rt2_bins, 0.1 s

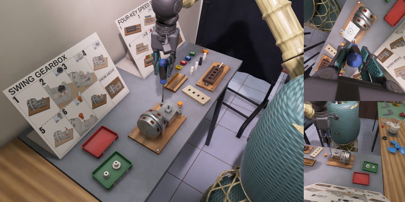R 544 80 248, 0 -1 -100, 94 35 0, 31. Camera 190 639 761, 41 -56 -72, -81 -59 0

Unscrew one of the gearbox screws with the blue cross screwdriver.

0 128 128 128 128 129 171 255
